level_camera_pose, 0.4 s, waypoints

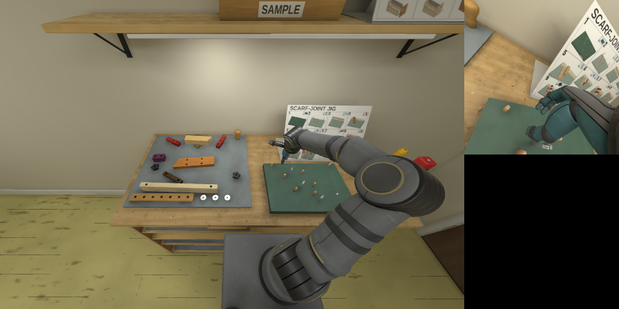R 251 578 476, -10 98 -16, 52 19 83, 32, tips 13 17 104, 20 61 105, 6 62 105. Base. Head 0 49. Camera 1544, 0 75 66, 100 0 0
R563645369490598484552519583032t500500500i500500500m500500500 B500500500 E500500

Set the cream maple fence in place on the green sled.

R522645363496599489535512593032m500499500
